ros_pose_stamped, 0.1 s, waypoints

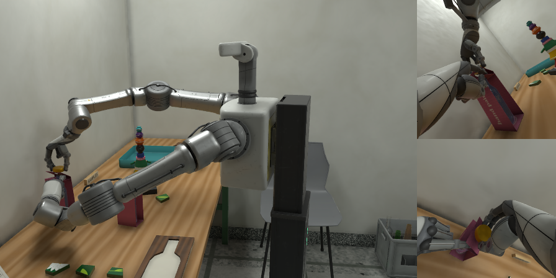R 803 98 981, 0 0 -100, 100 1 0, 39, tips 14 22 134, 26 78 135, 8 78 135, -11 47 60. L 766 150 889, 41 -71 -57, -31 48 -82, 0, tips 27 -85 102, 31 -119 131, 5 -44 70, -11 -40 64. Base. Camera -230 1355 1494, 29 -92 -26, -95 -30 -1
right_pose: {position: {x: 0.8028, y: 0.0976, z: 0.9808}, orientation: {x: 0.703, y: 0.712, z: 0.001, w: 0.001}}
right_gripper: {position: 0.0394}
right_thumb: {thumb_x: 0.0139, thumb_y: 0.0221, thumb_z: 0.1339}
right_index: {index_x: 0.0262, index_y: 0.0777, index_z: 0.1353}
right_middle: {middle_x: 0.0079, middle_y: 0.0778, middle_z: 0.1353}
right_ring: {ring_x: -0.0106, ring_y: 0.0468, ring_z: 0.0604}
left_pose: {position: {x: 0.7657, y: 0.1500, z: 0.8888}, orientation: {x: -0.245, y: 0.852, z: -0.449, w: 0.114}}
left_gripper: {position: 0.0000}
left_thumb: {thumb_x: 0.0272, thumb_y: -0.0851, thumb_z: 0.1017}
left_index: {index_x: 0.0312, index_y: -0.1187, index_z: 0.1312}
left_middle: {middle_x: 0.0055, middle_y: -0.0438, middle_z: 0.0704}
left_ring: {ring_x: -0.0108, ring_y: -0.0404, ring_z: 0.0636}
base: {forward: 0.0000, left: 0.0000, turn_left: 0.000}

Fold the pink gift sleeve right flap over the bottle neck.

right_pose: {position: {x: 0.8030, y: 0.0977, z: 0.9806}, orientation: {x: 0.703, y: 0.712, z: 0.001, w: 0.001}}
right_gripper: {position: 0.0253}
right_thumb: {thumb_x: 0.0119, thumb_y: 0.0613, thumb_z: 0.1199}
right_index: {index_x: 0.0236, index_y: 0.0570, index_z: 0.1293}
right_middle: {middle_x: 0.0067, middle_y: 0.0587, middle_z: 0.1290}
left_pose: {position: {x: 0.7735, y: 0.1470, z: 0.8850}, orientation: {x: -0.207, y: 0.842, z: -0.486, w: 0.107}}
left_thumb: {thumb_x: 0.0267, thumb_y: -0.0847, thumb_z: 0.1022}
left_index: {index_x: 0.0302, index_y: -0.1186, index_z: 0.1310}
left_middle: {middle_x: 0.0056, middle_y: -0.0438, middle_z: 0.0693}
left_ring: {ring_x: -0.0109, ring_y: -0.0404, ring_z: 0.0635}
base: {forward: -0.0003, left: 0.0005, turn_left: 0.001}
